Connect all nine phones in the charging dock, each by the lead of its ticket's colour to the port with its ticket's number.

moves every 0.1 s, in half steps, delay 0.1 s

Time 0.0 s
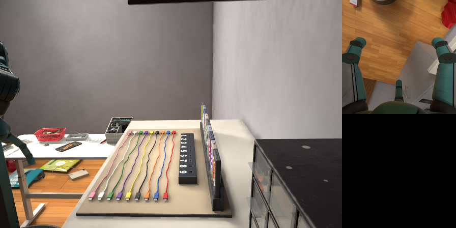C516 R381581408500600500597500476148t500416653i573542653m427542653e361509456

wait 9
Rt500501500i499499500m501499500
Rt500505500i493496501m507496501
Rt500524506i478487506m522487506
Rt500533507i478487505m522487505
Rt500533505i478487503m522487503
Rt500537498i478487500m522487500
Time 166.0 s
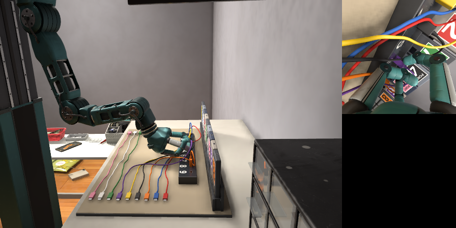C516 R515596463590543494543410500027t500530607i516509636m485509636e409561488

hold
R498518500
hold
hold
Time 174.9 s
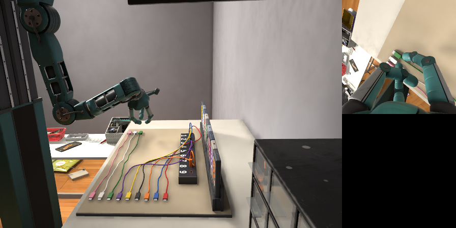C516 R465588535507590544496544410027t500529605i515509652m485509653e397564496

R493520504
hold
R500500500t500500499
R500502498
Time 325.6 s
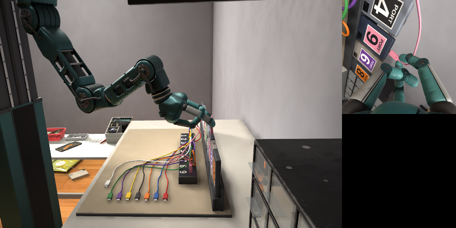C516 R527562437589546495546411497016t500530605i508505653m491505653e432546470

R502518500
R500518500
Rt500500501i499499499m502499499
Ri498499498m504498499
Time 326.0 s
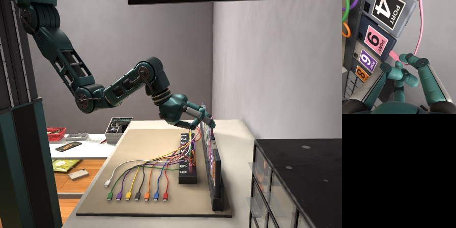C516 R527563437589546495546411498016t500530605i508505653m491505653e432547470

R500506500t500500499i497498497m505497498
R502500500i494497496m507496498
R502498502i492495496m508495497
Ri490494495m509495496
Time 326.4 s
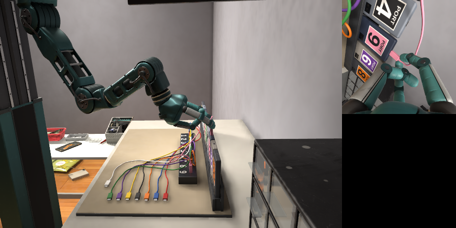C516 R527563437588547495547412497017t500530605i510506653m492505653e432547470

hold
hold
Rt500500502i509505500m492505500
Ri509505499m491505500
R500500500i509505499m491505499
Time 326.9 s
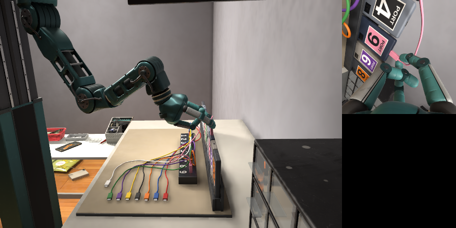C516 R527563437588547495547412497017t500530605i510506653m491505653e432546470

Ri505503500m494504500
Rt500500499i500500501m499501500
Rt500499498m501499500
Ri498499500
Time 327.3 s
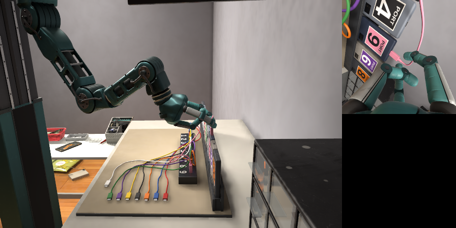C516 R527563437588547495547412497030t500530606i517510653m483510653e432547470

hold
Rt500500501
hold
Rt500501502
hold
R496500501t500500499
R478496501t500500499
R453494502
